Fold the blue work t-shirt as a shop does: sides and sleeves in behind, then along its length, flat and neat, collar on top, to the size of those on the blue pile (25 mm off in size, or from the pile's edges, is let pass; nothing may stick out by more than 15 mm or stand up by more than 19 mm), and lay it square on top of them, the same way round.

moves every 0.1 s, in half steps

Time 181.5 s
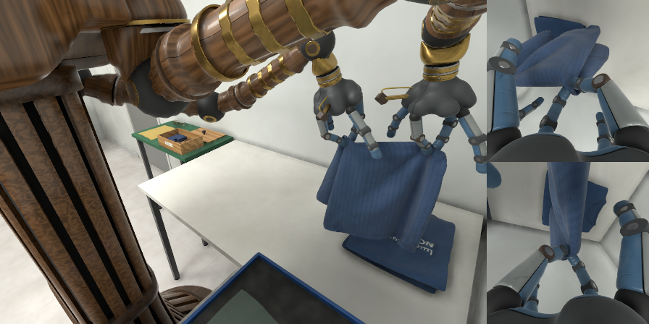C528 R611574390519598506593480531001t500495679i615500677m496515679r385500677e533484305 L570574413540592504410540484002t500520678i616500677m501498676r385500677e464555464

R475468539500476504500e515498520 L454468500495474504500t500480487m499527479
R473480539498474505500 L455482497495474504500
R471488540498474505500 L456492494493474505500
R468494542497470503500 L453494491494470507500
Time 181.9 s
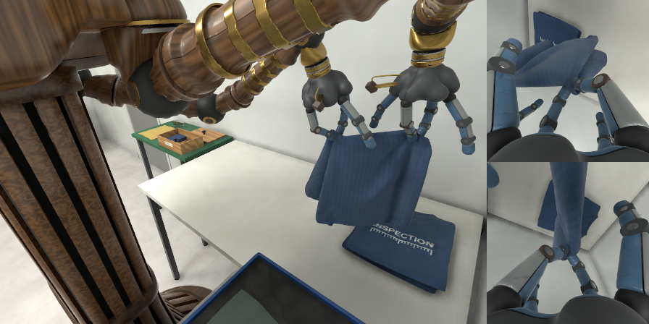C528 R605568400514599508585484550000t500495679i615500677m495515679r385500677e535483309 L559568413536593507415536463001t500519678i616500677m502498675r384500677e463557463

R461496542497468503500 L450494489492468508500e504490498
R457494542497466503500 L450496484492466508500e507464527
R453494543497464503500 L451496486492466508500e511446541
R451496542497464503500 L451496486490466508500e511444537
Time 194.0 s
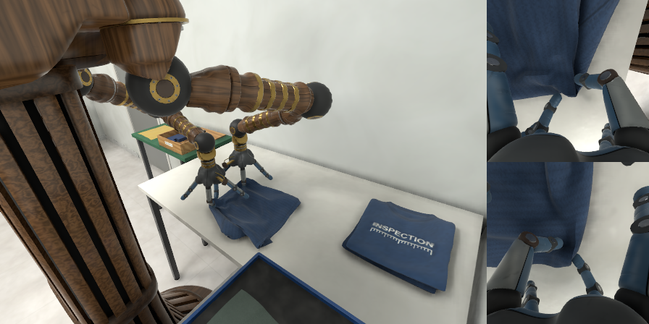C528 R486663505500600500495500600035t500471677i641500661m500526677r365500667e546549431 L453663471500600500491500400044t500531679i646500657m500468679r356500659e384571546

R501500497r491500492
Ri502500498r493500494
hold
hold
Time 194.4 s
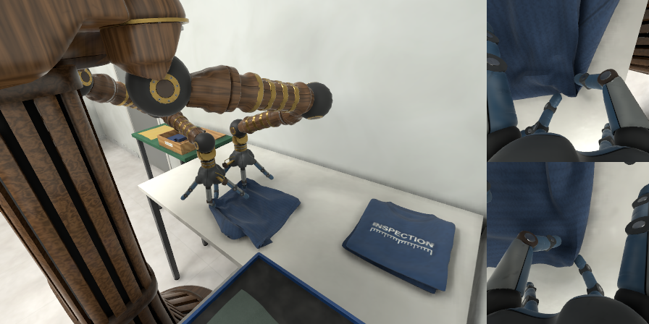C528 R486663505500600500495500600043t500468679i643500661m500531679r362500665e546549431 L453663471500600500491500400044t500531679i646500658m500468679r356500659e384571546

Ri504500496
R499496498i503500497 L497496499
R499480498 L499480498
R499460498i503500497e506474504 L499462498
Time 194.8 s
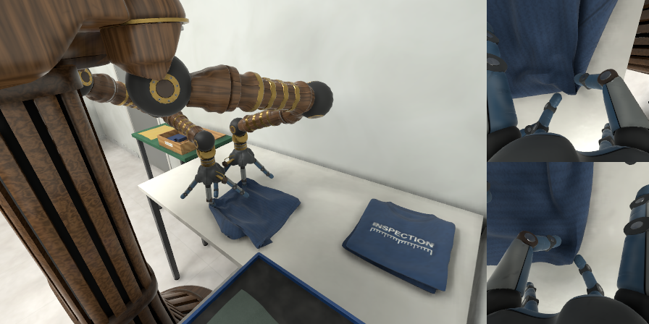C528 R486661505500600500495500600043t500468679i641500662m500531679r362500665e547548431 L453661471500600500491500400044t500531679i646500658m500468679r356500659e384570546

R499446498i503500497e510464502 L499448498e505476511
R501440497i503500497e510466498 L500442496e507472512
R505440496e510466494 L501440493e513472510
R510440492i503500497e513466490 L506440489e518476506
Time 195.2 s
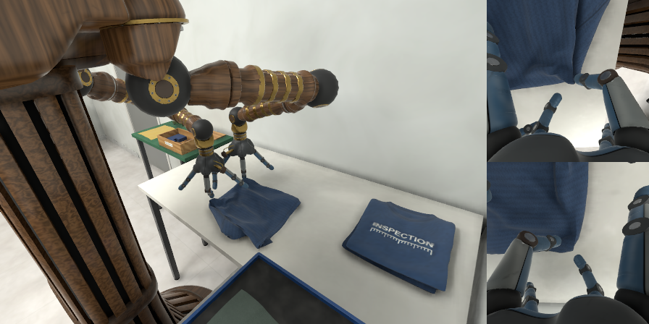C528 R487647504500600501495499600043t500468679i640500663m500531679r362500665e549540430 L453648471500600500491500400044t500531679i646500658m500468679r356500659e386565548

R523438482500498500500i503500497e520460476 L518438475500498500500e534482499
R537436469500496500500i503500497 L532436463e554484490
R554436458498494501500 L546436448501498502500e578486478
R568440445498494501500 L557442435501498502500e592490466
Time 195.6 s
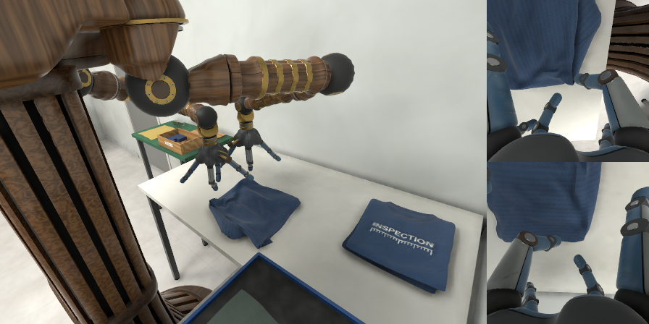C528 R497634497500600500492500600043t500468679i637500665m500531679r362500665e555530420 L461634462500600500492500400044t500531679i646500658m500468679r356500659e398561546

R577452440498494501500 L565454427500496500500e598494455
R577464440500494500500 L566466425e596496449
R573478441499494498500i506500495 L561478429500498500500e586500447
R569488443497494499500 L558486432499498498500e575500447
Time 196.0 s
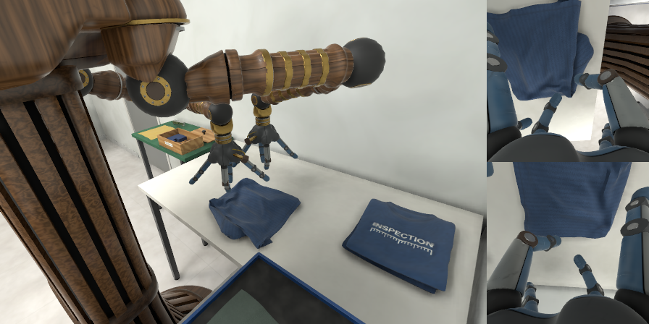C528 R514627483500600501487499599043t500468679i638500665m500531679r362500665e562521401 L476627446499600500495500400044t500531679i646500658m500468679r356500659e419560535

R567492444498494501500 L557492433499496498500e570500445
R567492444500494500500i505500496 L558494432e569500441
R571492442499494498500i505500496 L558494430499498498500e564498441
R570494440497494499500i505500496 L558494430e560496440
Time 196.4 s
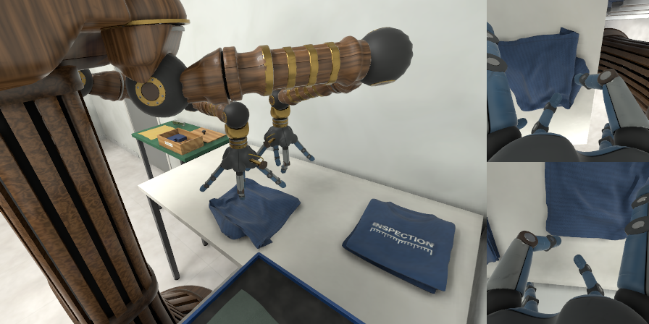C528 R527626472500600501483499598043t500468679i642500662m500531679r362500665e565517383 L487626432499600500497500400044t500531679i646500658m500468679r356500659e435560521

R565496443498494501500i504500496 L557494435498498496500e554494438
R565496447500494500500 L554496436e550494438
R561496449499496498500 L551496440499498498500e546492439
R557496450499496498500 L548498443e543494441
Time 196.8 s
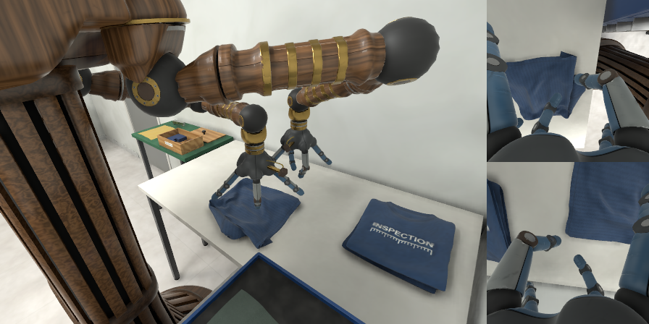C528 R544625458500600500478500598043t500468679i645500658m500531679r362500665e565513367 L501625416499600500498500400044t500531679i646500658m500468679r356500659e447558506

R552496454499496498500 L545498447500498496500e536494446
R548496458499496498500 L538498451e530496448
R540496466500496500500 L533496460e525494455
R532498472 L527498467499500498500e519494464
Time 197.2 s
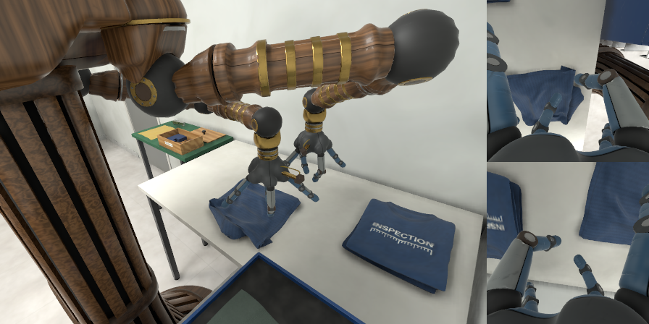C528 R554625450499600500475500597043t500468679i646500658m500531679r362500665e563511356 L510625406500600501499501400044t500531679i646500658m500468679r356500659e454557495

R517498484 L514500481e511496480
R504498494499500498500
hold
L496498502
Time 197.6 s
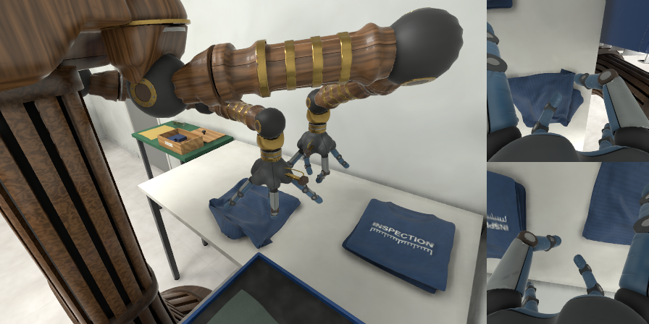C528 R556625449500600500475500597043t500468679i646500658m500531679r362500665e563511354 L511625405500600500499500400044t500531679i646500658m500468679r356500659e455556492

hold
hold
R493514503503496501500t500505500m500496500r492500493 L492514501502498499500t500499500m500502500r498500498
R489532511505492502500 L487532505t500494497i498500501m500509496r500500499
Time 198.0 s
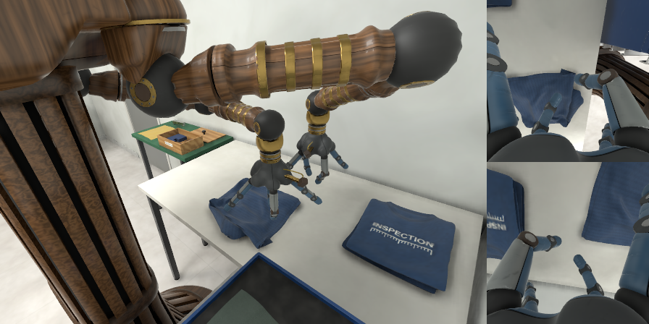C528 R555627449499600501473499596040t500471679i646500658m500530679r361500663e563512354 L511628405500600501500501400043t500531679i646500658m500469679r356500659e455557492

R485544515507490501500t500501500m500498499 L484544509504498500500t500498500i499500500m500503500r498500498
R484550518508488503500t500505498i498500502m500491496r496500497 L483550511506498500500t500496499m500506498r498500498e494520496
R482554518508486503500t500499500i501500500m500499500r496500496 L480558510506498500500t500491496i495500504m500513494r499500499e492520497
R482558518510486502500t500504498i498500501m500494498r497500498 L480560510506496500500t500501500i502500499m500501500r496500496e491524495
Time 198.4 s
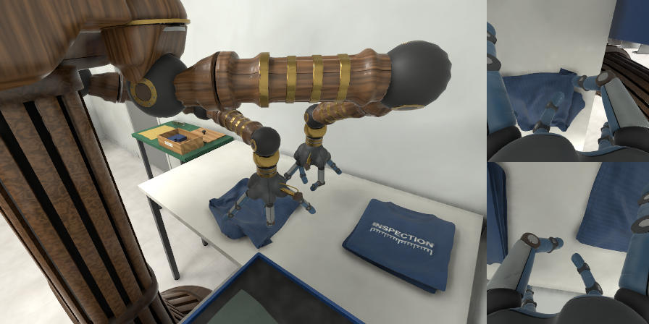C528 R552639453496600506463493593031t500474678i646500658m500525677r356500659e563522355 L507640407500600505502505400024t500523676i643500660m500479675r359500662e453561492

R480560519510486504500t500507497i494500505m500491496r502500502 L479562511506496500500t500496498i499500502m500507497r498500498e491528493
R482560518510486504500t500509496i491500508m500487494r508500506 L479562511506498500500t500505503i503500497m500492504r495500495e491528493
R484556520510486502500t500506498i492500506m500492496r509500507 L480558510506498500500t500499500i499500501m500501500r496500496e491524493
R484552518510488502500t500494504i510500491m500510505r496500496 L482554510506498500500t500504503i502500498m500493504r497500497e492522492
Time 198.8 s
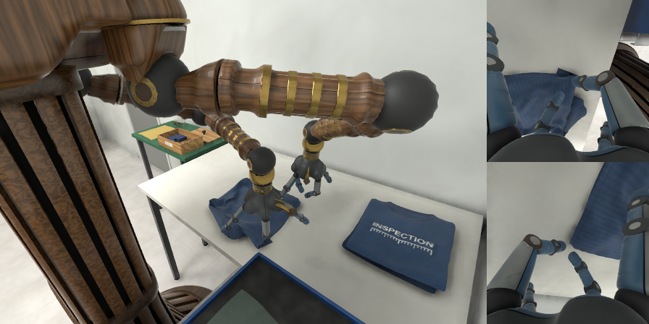C528 R549651458493599512455486588013t500481674i636500666m500514673r362500664e563533357 L504652410500600510504510401029t500526677i644500659m500477677r360500663e451567491

R485544515510490502500i510500491 L483544507504498500500m500496502e492520492
R489534511507492501500 L485536506r494500494e493518494
R492518506 L491520504502500499500i502500498
R494506500502498499500t500499500
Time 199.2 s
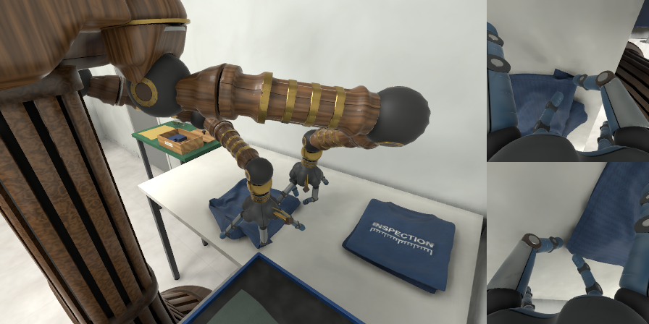C528 R547659460490598516450481584033t500474679i646500658m500527679r355500658e562540358 L502660411499599512504512401036t500528679i643500660m500473679r360500663e449571490

R497498499
hold
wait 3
R496496502
hold
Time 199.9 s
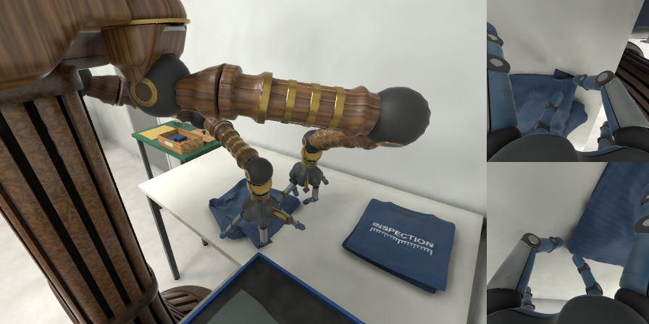C528 R547659460490598517450481584034t500473679i646500657m500527679r354500658e562540357 L502660411500599512504512401036t500528679i644500660m500473679r360500663e449571490

hold
hold
R494510502 L496508502
R492524506 L495522504
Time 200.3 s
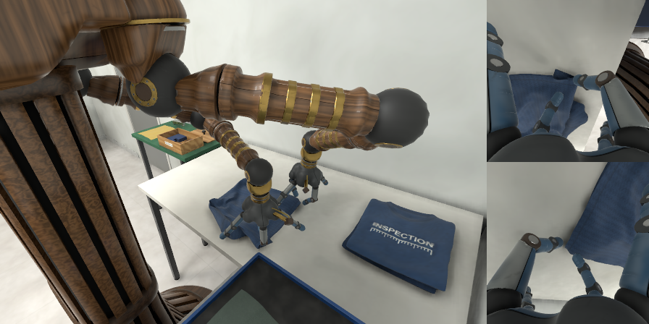C528 R546661461490598517450481584034t500473679i646500657m500527679r354500658e562541358 L502661411500599512504512401036t500528679i644500660m500473679r360500663e449571490

R489532511 L495530504
R488532512 L495532504
R487530510 L495532504e498510494
R492524508 L497526503
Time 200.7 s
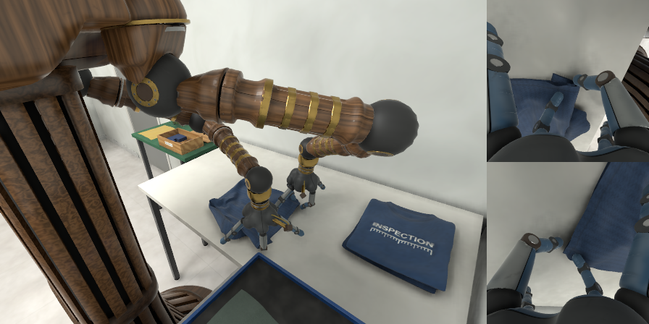C528 R545667463490598516450481584034t500473679i646500657m500527679r354500658e561547361 L501668412499599512504512401036t500528679i644500660m500473679r360500663e448574490

R493514505 L498512501
L496502500
hold
hold
Rt500502500m500497500 Lt500497500i502500498m500503500
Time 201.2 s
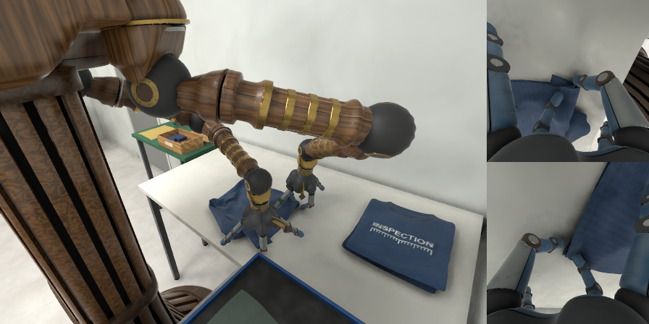C528 R544669464490598516450481584033t500474679i646500657m500527679r354500658e561548362 L501669412500599512504512401035t500527679i644500660m500473679r360500663e447575490

Rt500504500m500495500 Lt500495500m500505500
Rt500504500m500495500 Lt500495500
Rt500504501m500494500 Lt500495500m500505500
Rt500504501m500494500 Lt500495500m500505500
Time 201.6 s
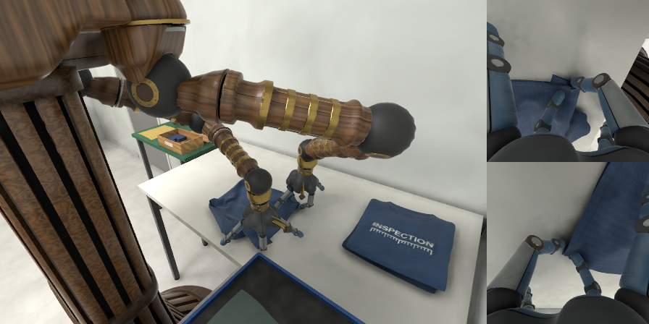C528 R544669464490598517450481584022t500479679i646500657m500521679r354500658e561548362 L501670413500599512504512401024t500521679i643500661m500478679r360500663e447575490

Rt500504500m500494499 Lt500495500m500505500
R497498499t500506500m500494500 Lt500495500m500506500
Rt500506500m500494500 Lt500495500m500506500
Rt500505500m500495500 Lt500495500m500506499
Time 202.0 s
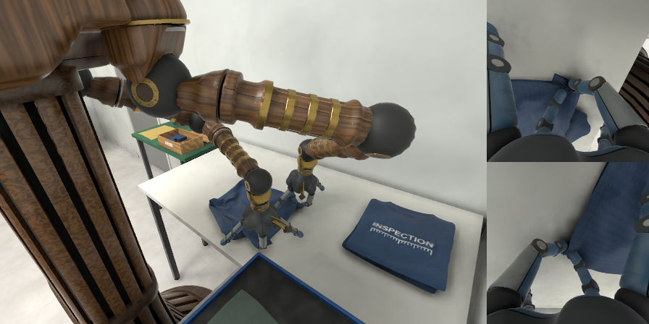C528 R544669464490598517450481584009t500486679i646500657m500515680r354500658e561548362 L501670413500599512504512401012t500515679i643500661m500483680r360500663e447575490

Rt500506499m500494499 Lt500495500m500507499
Rt500506499m500494499 Lt500495500m500507499
Rt500505500m500494500 Lt500495500
Rt500505500m500494500 Lt500494499m500507499
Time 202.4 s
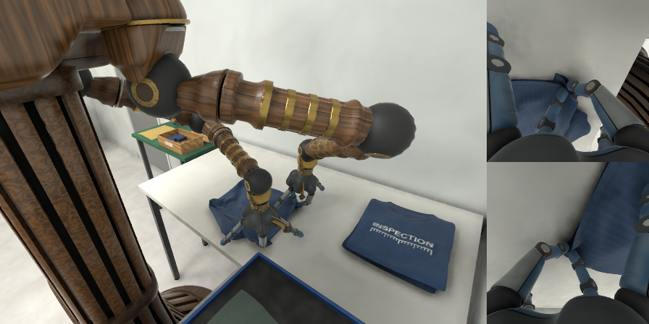C528 R544669464490598517450481584001t500490680i646500657m500511680r354500658e561548362 L501669413500599512504512401003t500510680i643500661m500488680r360500663e447575490

Rt500506500m500492501 Lt500493499m500508500
Rt500508500m500492500 Lt500492500m500505500
Rt500509495i499500501m500486494r501500501 Lt500491497m500510494
Rt500519488i495500504m500471484r505500505 Lt500481489i500500499m500526486r497500498
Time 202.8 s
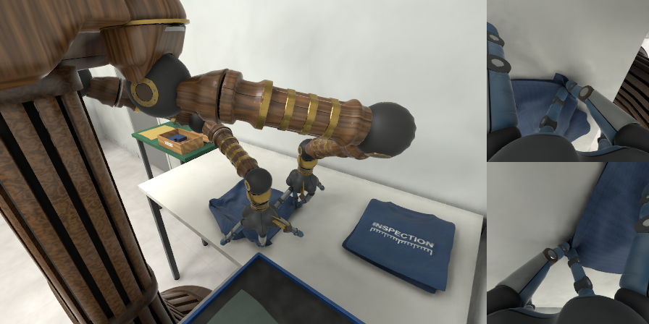C528 R544669464490598517450481584000t500490683i645500658m500508683r355500658e561548362 L501669412500599512504512401001t500508682i643500661m500488682r360500663e447575489

Rt500528480i493500506m500458472r508500506 Lt500474482i496500503m500540476r501500501
Rt500531479i492500506m500458471r508500506 Lt500472480i493500506m500543472r505500504
Ri492500506r508500506 Li494500505r509500507
Rt500533479i492500506r508500506 Lt500469479i495500503m500540471r509500506
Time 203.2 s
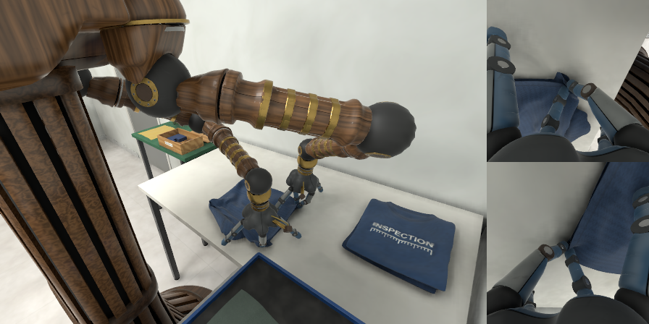C528 R545669464490598516450481584000t500488683i636500665m501502680r364500665e561548362 L501669413500599513504513401000t500511682i634500668m500492682r365500667e448575489

Ri492500505r508500505 Li496500503r506500505
Ri492500505r508500505 Li497500502r504500503
Ri492500505r508500505 Lr507500504
Ri492500505r508500505 Lr505500503
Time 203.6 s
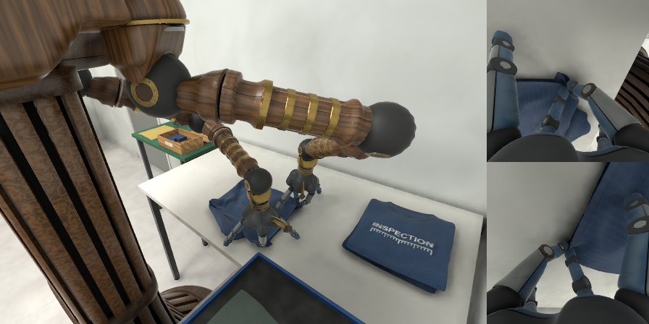C528 R545669464490598516450481584000t500488683i627500671m501502680r373500672e561548362 L501669413500599512504512401000t500511682i629500671m500492682r373500672e448575489

Ri492500504r509500505 Lr502500501
Ri492500504r508500504 Li498500501r503500502
Ri493500504r506500503 Lr504500502
Rr504500502 Li498500501r503500502
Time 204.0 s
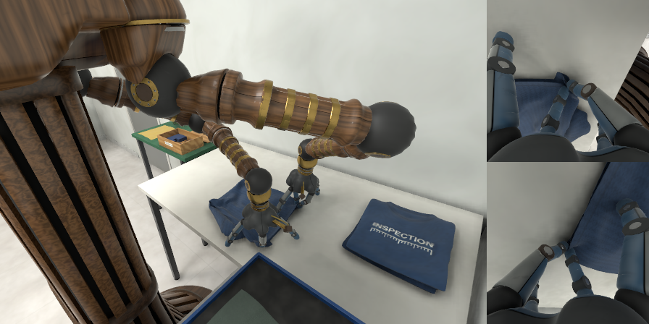C528 R545669464490598516450481584000t500488683i618500676m501502680r382500676e561548362 L501669413500599512504512401000t500511682i627500672m500492682r377500674e448575489

Ri496500502r503500501 Li497500502
Ri498500501 Li496500502r501500500
Lr500500499
Li499500501
Li498500501r503500501
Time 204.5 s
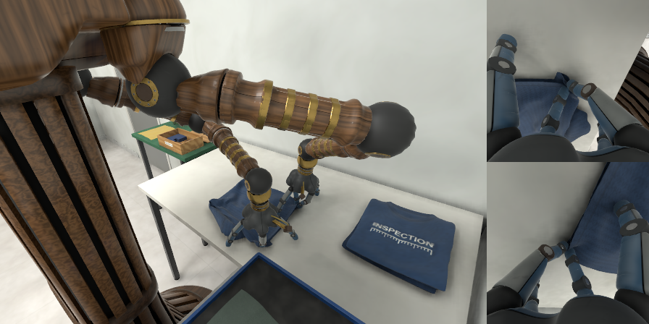C528 R545669464490598516450481584000t500488683i616500677m501502680r385500677e561548362 L501669413500599512504512401000t500511682i625500674m500492682r377500674e447575490

Li498500501r506500503
Li502500499
Li500500499r505500502
hold
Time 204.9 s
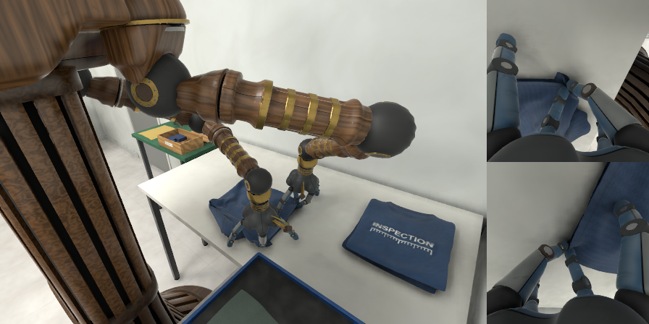C528 R545669464490598516450481584000t500488683i616500677m501502680r385500677e561548362 L501669413500599512504512401000t500511682i623500674m500492682r384500677e447575490

Li501500499
Li497500501
Li495500502
Li495500502
Li495500502
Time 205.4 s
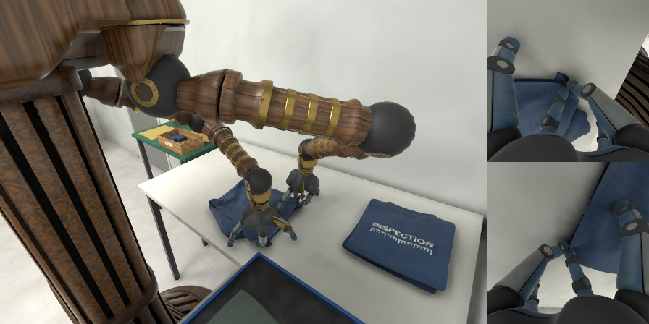C528 R545669464490598516450481584000t500488683i616500677m501502680r385500677e561548362 L501669413500599512504512401000t500511682i617500676m500492682r385500677e447575490

hold
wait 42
R496488502e503490507 L494488502
R493472503 L492472506
R490458506497500499500 L489458509
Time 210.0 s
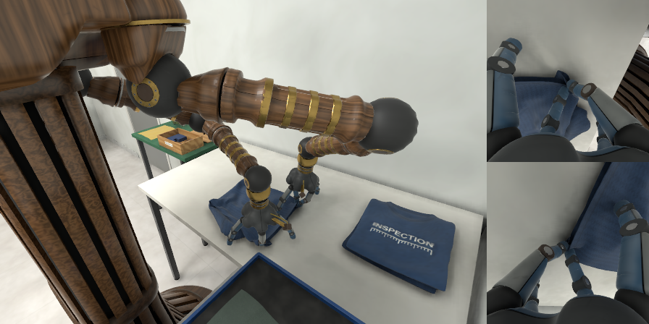C528 R544666464490598517450481584000t500488683i616500677m501502680r385500677e562545362 L501666413500599512504512401000t500511682i616500677m500492682r385500677e447574491

R486450508 L486450512
R482444514497500499500 L481446517e499476529
R479442517497500497500 L475444519e497474534
R475440523497502497500 L471440525498498501500e490476539
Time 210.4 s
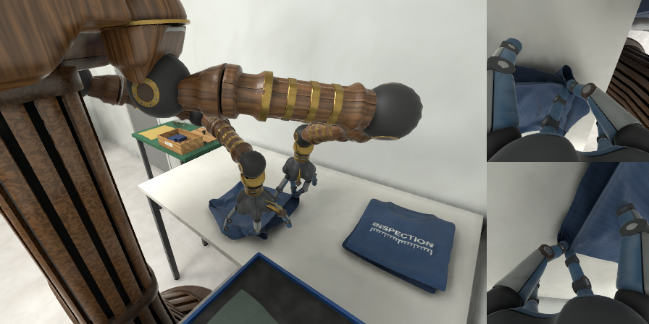C528 R541655467492599514449484585000t500488683i616500677m501502680r385500677e563539365 L497655417500599512504512401000t500510682i616500677m500492682r385500677e446569498

R468438528495502498500 L467438531497498499500e483478546
R462438533495502498500 L463438535497500499500e478480550
R459440537495502498500 L459440537497500499500e474482552
R459442537495502498500 L457444537497500499500e473480550
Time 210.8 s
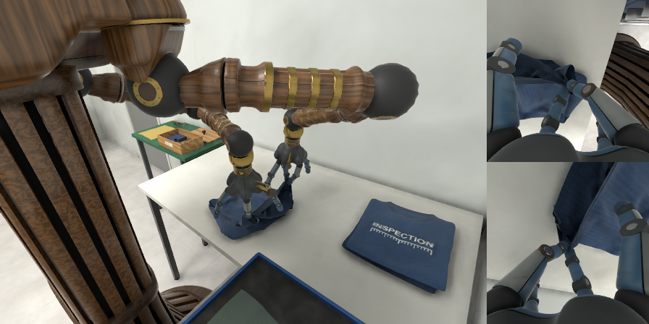C528 R534641474494599511451487586000t500488683i616500677m501502680r385500677e565531374 L490641424502600509505509401000t500511682i616500677m500492682r385500677e441565510

R461444536495504498500 L459446537
R463448535 L461450536500500500500
R462454533497504499500e499478544 L461456536500500500500
R465460530t500534479e497480545 L462460533500500500500
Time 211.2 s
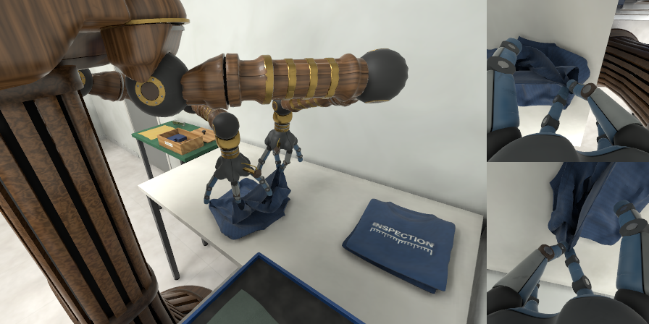C528 R526630482495600509453490588000t500488683i616500677m501502680r385500677e565525384 L481630432504600508505508400000t500511682i616500677m500492682r385500677e434561520

R467464529497502499500e496486543 L465466530500500500500
R470472526500504500500e496490536 L471472525500500500500
R476476521500504500500e496492528 L478478520500500500500e481486523
R487486510 L485488511
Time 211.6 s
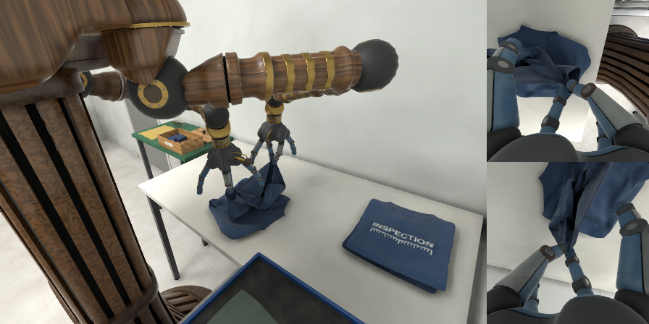C528 R520624487496600508455491589000t500488683i616500677m501502680r385500677e564522391 L475624438505600507505507400000t500511682i616500677m500492682r385500677e429559527

hold
hold
hold
hold
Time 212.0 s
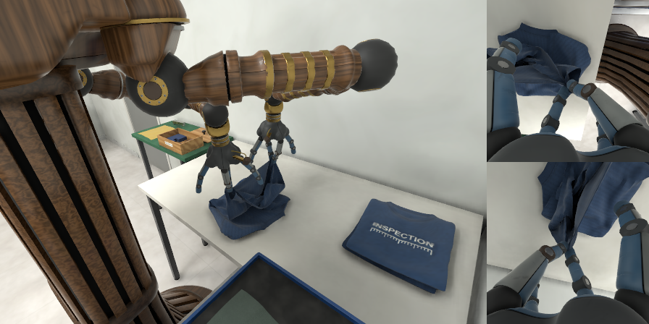C528 R520624488496600508455491589000t500488683i616500677m501502680r385500677e564522392 L475624439504600508505507400000t500511682i616500677m500492682r385500677e429558527

hold
hold
hold
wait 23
R499498498
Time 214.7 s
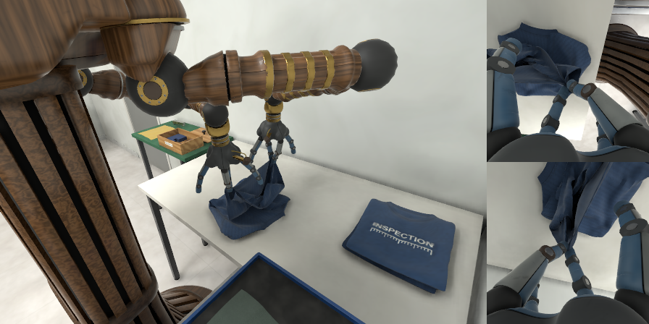C528 R520624488496600508455491589000t500488683i616500677m501502680r385500677e564522392 L475624439504600508505508400000t500511682i616500677m500492682r385500677e429558527

R500498496 L498498496 B500500502
R502498490499502498500 L500498494500502500500 B500500505
R505498487 L501500491500504500500 B500500507
R510498483500504500500 L502500488499504498500 B500500509
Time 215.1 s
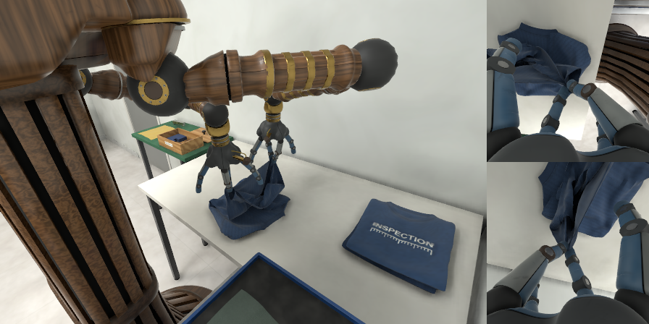C528 R520624488496600508455491589000t500488683i616500677m501502680r385500677e564522392 L475624439504600508505508400000t500511682i616500677m500492682r385500677e428558527

R512498478500506500500 L505498485499504498500 B500500511
R515498474500506500500 L506498484500506500500 B500500514
R518498471500506500500 L508498482500506500500 B500500516
R519498468500508500500e504492468 L507498480500508500500 B500500517
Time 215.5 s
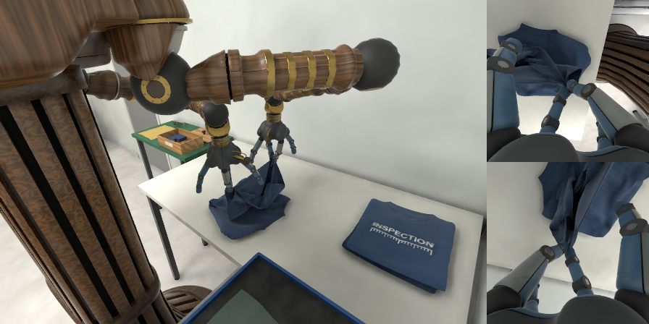C528 R521624487496600508455491589000t500488683i616500677m501502680r385500677e566522392 L475624439504600508505507400000t500511682i616500677m500492682r385500677e426558526

R520498466499508498500 L508498477500508500500 B500500518
R521498463499508498500 L510498476499508498500e520492485 B500500520
R524498460498508501500 L509498475499508498500 B500500522
R525498457498508501500 L508500473500508500500 B500500522
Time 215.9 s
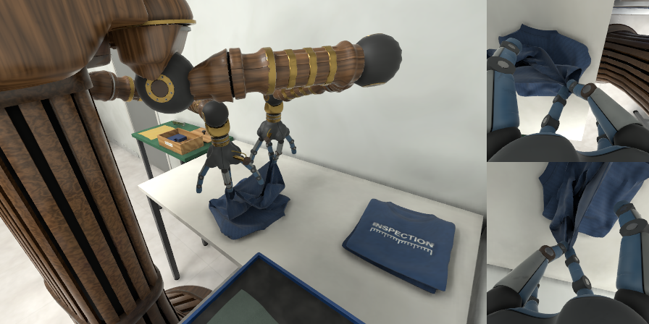C528 R521624487496600508455491589000t500488683i616500677m501502680r385500677e567520393 L475624438505600508505507400000t500511682i616500677m500492682r385500677e423557524

R525498457500510500500 L510500472500510500500 B500500522
R527498456500510500500 L512498471499510498500 B500500523
R527498456499510498500t500534479 L510498472499510498500 B500500524
R526498459499510498500e503490451 L508498473500510500500 B500500523
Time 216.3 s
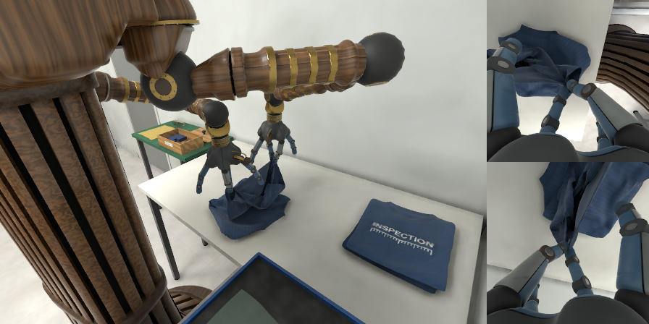C528 R521624486496600508456491589000t500488683i616500677m501502680r385500677e568519393 L475624438505600508504507400000t500511682i616500677m500492682r385500677e419557522

R524498460500510500500e502490454 L510498472500510500500e525492481 B500500523
R524498460498508501500 L510498472500508500500 B500500522
R524498460497508499500 L509498475499508498500 B500500521
R522500460500508500500 L507502475499508498500 B500500520
